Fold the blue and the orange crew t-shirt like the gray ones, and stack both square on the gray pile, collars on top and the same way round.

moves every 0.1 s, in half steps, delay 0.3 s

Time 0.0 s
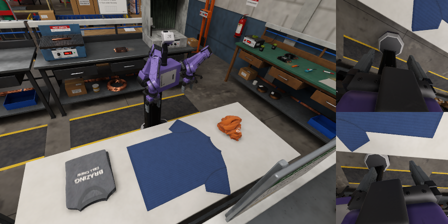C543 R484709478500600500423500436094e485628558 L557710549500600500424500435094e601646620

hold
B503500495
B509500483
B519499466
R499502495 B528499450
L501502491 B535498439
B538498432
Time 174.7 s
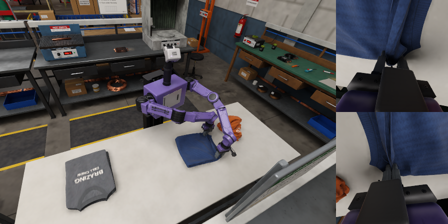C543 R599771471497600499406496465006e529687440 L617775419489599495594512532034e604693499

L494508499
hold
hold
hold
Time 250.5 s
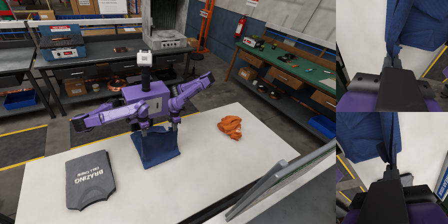C543 R474711414506599488541487410004e391672400 L524717433506599488458513590008e580648498

R517500464 L517498464 B485500500
R517500461 L518498462 B484500500
R518498459 L519500460 B484500500
R518498459 L519500460 B484500500
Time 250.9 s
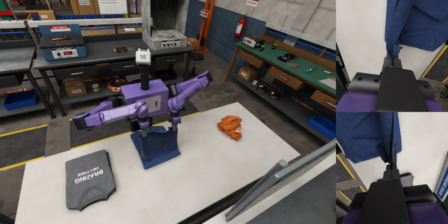C543 R474711414506599488542487410004e390673404 L524716433506599488458513590008e577648501

R518500459e517510492 L518500459 B484500500
R519500458e520512491 L519500458 B483500500
R519500458 L519500458 B482500500
R519498458 L519500458 B482500500
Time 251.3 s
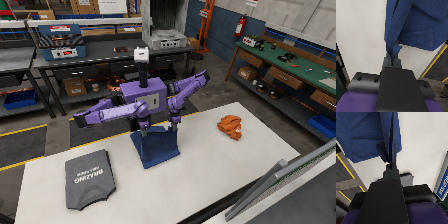C543 R474711414506599488541487410004e389674409 L524716433506599488458513590008e574649504

R520500459 L519498458 B482500500
R522500457 L522498457 B482500500
R521500454 L523500455 B482500500
R521500454 L521500454 B482500499
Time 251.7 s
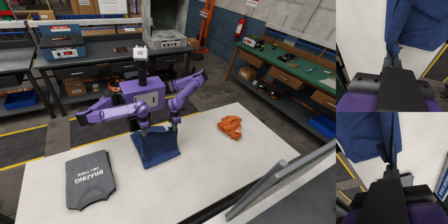C543 R474711414506599488542487410004e389675415 L524716433506599488458513590008e570649507

R521500454e521512492 L521500454 B482500499
R521500454 L521500454 B482500500
R520500456 L521500454 B482500500
R521498454 L521500454 B482500500
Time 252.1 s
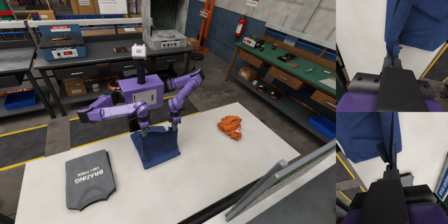C543 R474711414506599488541487410004e389676420 L524716433506599488458513590008e565650510

R521500454 L521498454 B482500500
R520500456 L520498456 B482500500
R520500456e527512493 L520500456 B481500500
R520500456 L520500456 B482500500
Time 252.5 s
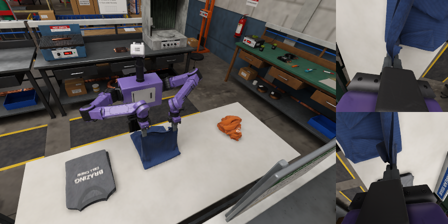C543 R474711414506599488541487410004e390677426 L524716433506599488458513590008e560651513

R520498456 L522500457 B482500500
R522500457 L522500457 B483500500
R520500456 L522500457 B482500500
R520500459 L519500458 B483500500
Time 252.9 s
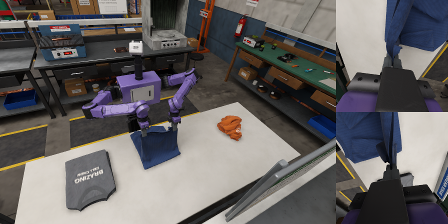C543 R474711414506599488541487410004e391679432 L524716433506599488458513590008e555653516

R519500458 L519500458 B483500500
R519500460 L518498459 B484500500
R518500459e532508498 L518500459 B484500499
R518500459e532510498 L518500459 B484500499
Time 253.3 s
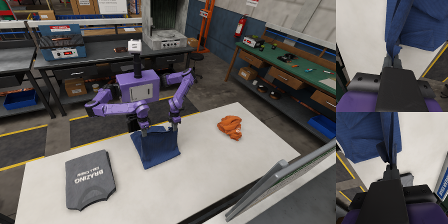C543 R474711414506599488541487410004e392679438 L524716433506599488458513590008e550655518

R517500461 L518500462 B485500500
R517498464 L517498464 B485500500
R517500464 L517498464 B486500500
R516500465 L516500465 B486500500
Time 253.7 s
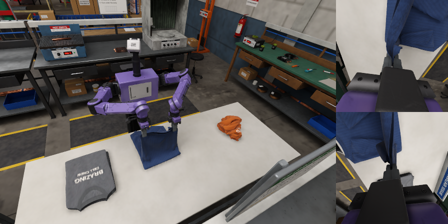C543 R474711413506599488541487410004e394680444 L524717433506599488458513590008e544657520

R515500467 L515500467 B487500500
R514500469 L515500467 B487500500
R514500469 L514500469 B488500500
R513500471 L513500471 B488500500
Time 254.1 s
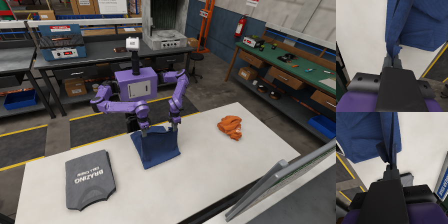C543 R474711413506599488541487410004e396680450 L524716433506599488458513590008e539659521

R512500472 L512500472 B489500500
R511500474 L511500474 B490500500
R510498476e528506503 L511498474 B490500500
R512500477 L510500476 B491500500
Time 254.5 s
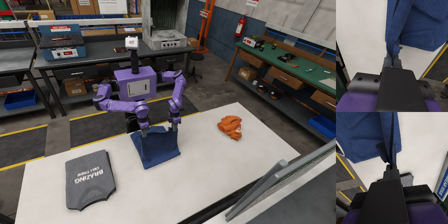C543 R474711413506599488541487410004e399680457 L524717433506599488458513590008e532662522

R511500478 L511500478 B492500500
R510500480 L510498480 B492500500
R509500482 L509500482 B493500500
R507498485 L507500485 B494500500
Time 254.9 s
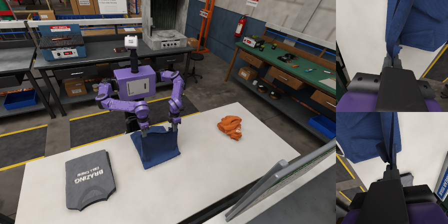C543 R474711413506599488541487410004e401681460 L524716432506599488458513590008e528664523

R506498487 L506500487 B495500500
R506500487 L506500487 B495500500
R506500490 L505500489 B496500500
R505498491 L503500490 B497500500
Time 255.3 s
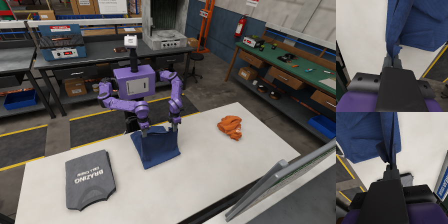C543 R474711413506599488541487410004e404681463 L524716432506599488459513590008e524667523

R502498492 L504500493 B497500500
L503500495
R502500497 L502498497
hold
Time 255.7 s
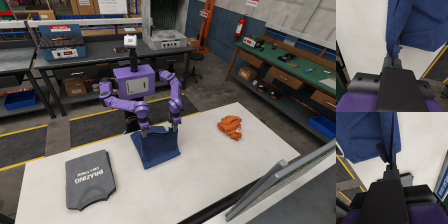C543 R474711412506599488541487410004e405681466 L525716432506599488458514590008e521669522

hold
hold
hold
hold
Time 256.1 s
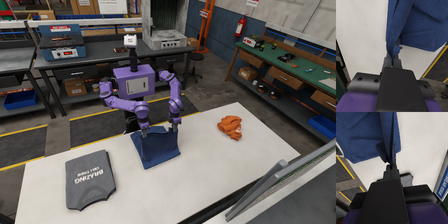C543 R474711412506599488541486410004e406680466 L525716432506599488458514590008e520669522

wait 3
R496496507498500499500 L498496508498500499500
R491490518495500497500 L492492516495500497500
R484484530489500495500 L487486529490500497500
R478478543487500494500 L480480541485500493500
R474476550485500493500 L475478548483500494500
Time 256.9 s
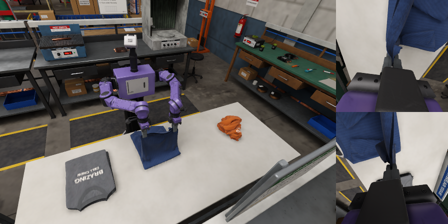C543 R474711412506599488541486410004e406680466 L525716432506599488458514590008e520669522

R474474554484500492500e422496490 L472476553483500494500
R473474556484498492500e427496493 L472478553483500494500
R473474556484498492500e429498497 L472478553484500492500
R472474553484500492500 L473478552484500492500
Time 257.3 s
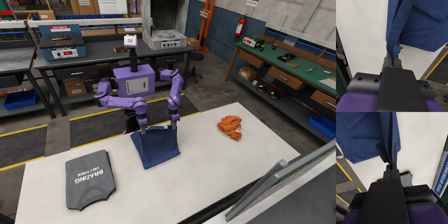C543 R472709417509598481541480411004e396680464 L523714437509598482459520589008e529662530

R472476553484500492500 L474478550485500493500
R476478547485500493500 L477480545487500494500
R482482538489500495500 L483484536489500495500
hold
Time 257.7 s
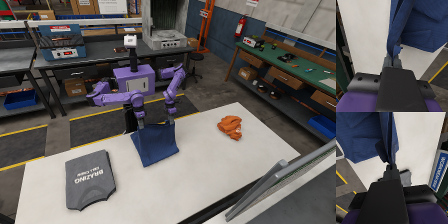C543 R468705426513595473540470414004e384679463 L519711444513595473460530586008e536655540

L495496511
R500498504
hold
hold
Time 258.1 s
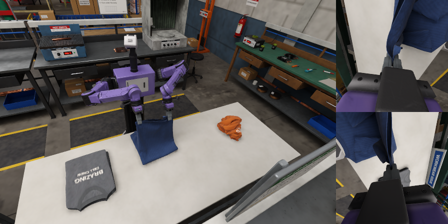C543 R464702432516593466539463416004e378678464 L515708451516593466461537584008e539652546

hold
hold
hold
R500498500
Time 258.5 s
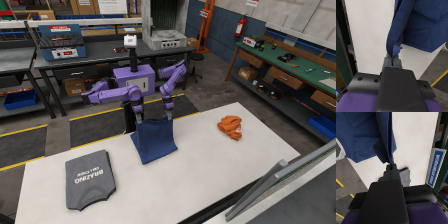C543 R464702433515593466539463416004e377677464 L515708451516593466461537584008e539651547

hold
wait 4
R503496490498500499500 L503498490498500499500
R508492479497500498500 L511494478
R517488461495500497500e521508496 L517492461495500497500
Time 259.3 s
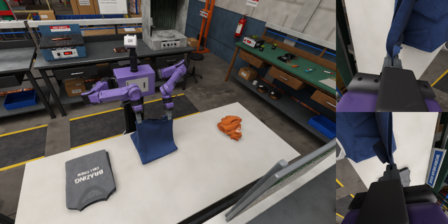C543 R464701433515593466539463416004e377677464 L515708451516593466461537584008e539651547

R524484449493500496500e531508495 L525490447495500497500
R529484441493500496500e540506496 L529488438493502496500
R530482436492500498500e540504499 L532486433492502498500
R531480434490500497500e545504499 L532486433492502498500
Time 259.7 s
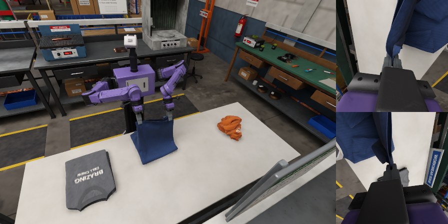C543 R466700429516592465539461416004e379677464 L517707448516592465461539583008e538652546

R531478434490500497500 L530486432490500497500
R531480434491500495500 L533486431491500495500
R530480436491500495500 L530486432491500495500
R525482443 L526488441493500496500
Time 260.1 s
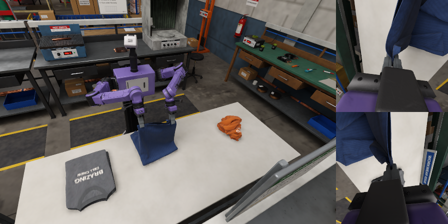C543 R470697419518591462538458418004e385678463 L522705437517591462462542583008e535654540

R521486454492500498500 L521490454
R513490471 L515494472
L507494485496500500500
hold
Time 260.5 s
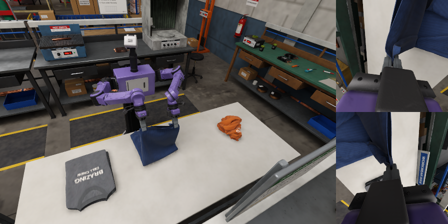C543 R475695410519589459537455419004e392678464 L526704427519589459463546581008e530658533

hold
hold
L500500500
hold
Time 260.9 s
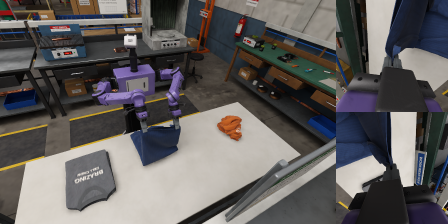C543 R476694407520588457537453420004e395677465 L527703425519588457463547580008e528660531

hold
hold
hold
hold
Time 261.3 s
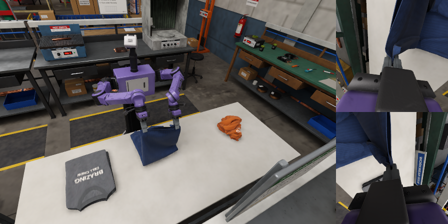C543 R476694407520588457537453420004e395677465 L527703425519588457463547580008e529660531

hold
hold
hold
hold
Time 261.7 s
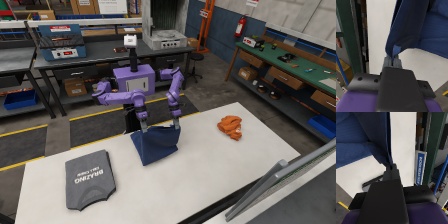C543 R476694407520588457537453420004e395677465 L527703425519588457463547580008e529660531

hold
hold
hold
hold
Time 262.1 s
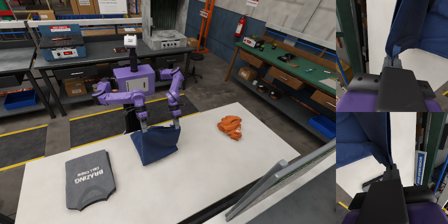C543 R476694407520588457537453420004e395677465 L527703425519588457463547580008e529660531

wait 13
R503496495497500498500 L505490496497500498500
R506492490493500496500e504508498 L509478489493500496500
R512488479488500493500 L514466478490500494500
R516488474484500492500 L518462471484500492500
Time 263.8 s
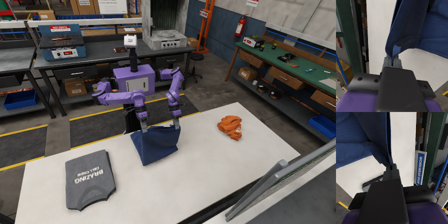C543 R476694407520588457537453420004e395677465 L527703425519588457463547580008e529660531

R519488469480500490500 L520466463482500491500
R517490468480500490500 L523478458480500490500
R517490468478500489500 L524492453478500489500
R514492469480498490500 L522504452478500489500
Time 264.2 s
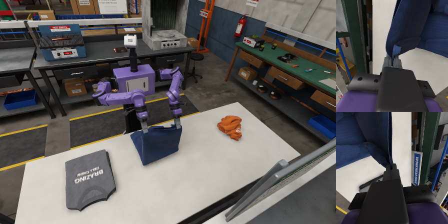C543 R478692404522585452536447423004e396678464 L529698421522585452465553577008e528659531

R512494472482500491500 L519512458482500491500
R511496478485500493500 L515516464485500493500
R506498487489500495500
L505508489
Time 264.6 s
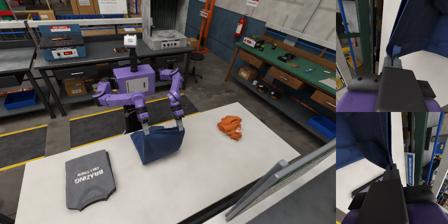C543 R480691399527578444533438429004e395679464 L533697414526578443468562571008e527661529

L502502497
hold
hold
hold
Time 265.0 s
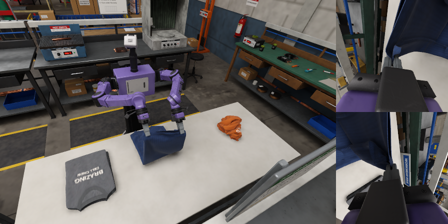C543 R481691397528574440531433432004e395680464 L534699411528575440469566568008e526664527

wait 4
R507502485 L500502500498500499500
R514504469498500499500e530506504 L500506500
R522508452497500498500e545508506 L501512503496500500500
R525510447 L500518504494498499500
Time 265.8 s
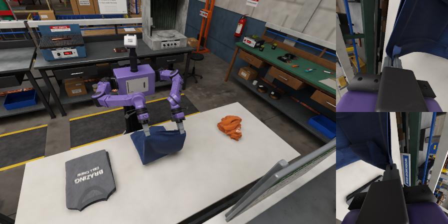C543 R481691397529574439531433433004e394680464 L534699411528575440469567568008e526664527

R520512456494502499500 L498522508
R513510475 L493524515497500501500
R498510503500500500500 L488526528503500502500
R484510530505500503500 L481528540507500504500
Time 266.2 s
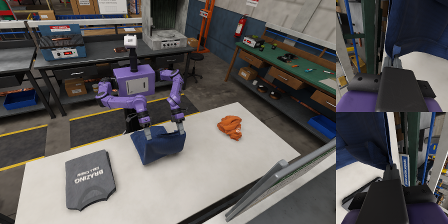C543 R485693390529574439531432433004e402680465 L534702411529573438469569566008e528664529

R477512549510500503500 L476530547510500503500
R473514556510500503500e453508488 L477528549510500503500
R472516558510500503500e456512487 L478528548510500503500
R473520556507500504500 L479528546
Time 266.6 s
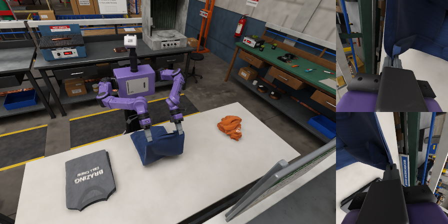C543 R484694391528574439531433433004e401681465 L533705415528574439468567567008e531663531

R474522554505500503500 L480526544505500503500
R475526553505500503500 L481526542505500503500
R475528553 L482524541
R476530551505500503500 L481522540503500502500
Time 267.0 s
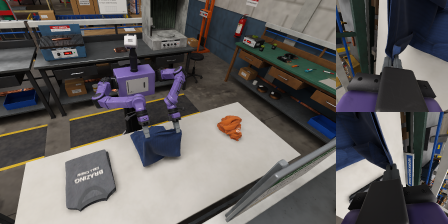C543 R480697399527577442532436430004e394682463 L529709422527577442467564570008e534660535

R476532551e460514497 L482522538503500502500
R477534549505500503500e463516499 L483522536505500503500e506488518
R477538549e463516499 L484520535
R476540547506500501500e463518499 L483518532506500501500
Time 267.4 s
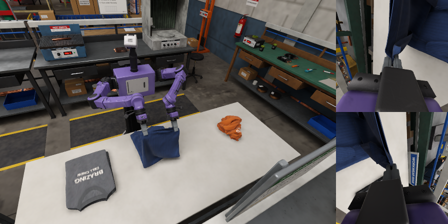C543 R477701407526578444533438429004e387684462 L526713428526578443467562571008e537658538

R480536541 L486514527
R485530533 L490510520
R490520520502500501500 L494506513502500501500
R495512511
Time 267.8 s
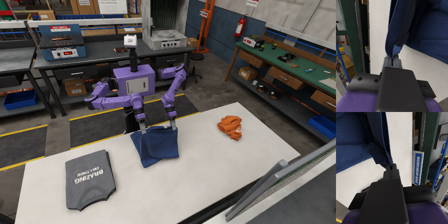C543 R473707414525580446534440427004e381686462 L524716433525580445466560572008e538657541

hold
hold
hold
hold
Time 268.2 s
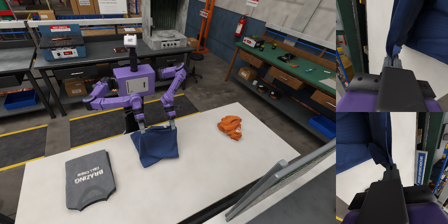C543 R472710418525581447534441427004e378687462 L523717435525581446466559573008e539656542

hold
L500500500
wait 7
R498502508 L496500507
R492506516 L494502513
R487510529498500499500 L490504524498500499500
R482514538 L485508533
R479518546498500499500 L482508538
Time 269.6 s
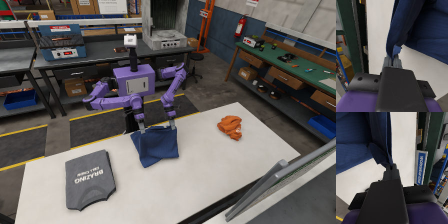C543 R471710418525581447534441427004e378687462 L523717435525581446466559573008e539656542

R477520549498500499500 L482510541498500499500
R477522549e469508505 L482508541
R477520549497500501500e469510505 L481510542498500499500
R477520549e476510504 L481510542
